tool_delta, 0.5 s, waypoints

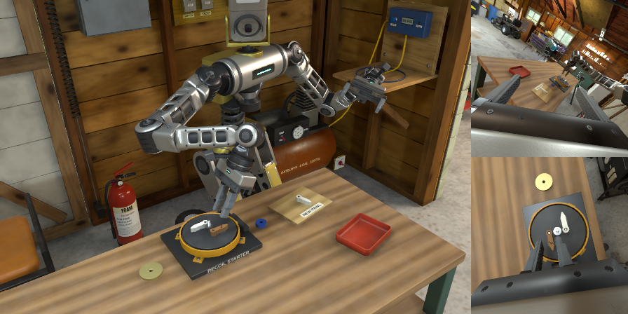R -59 632 861, -38 89 -24, -54 0 84, 25. L 389 509 1264, -45 7 -89, -85 -32 41, 110. Base. Camera 745, -2 49 87, 100 4 0

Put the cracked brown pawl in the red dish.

R479500541500500500500 L500500500
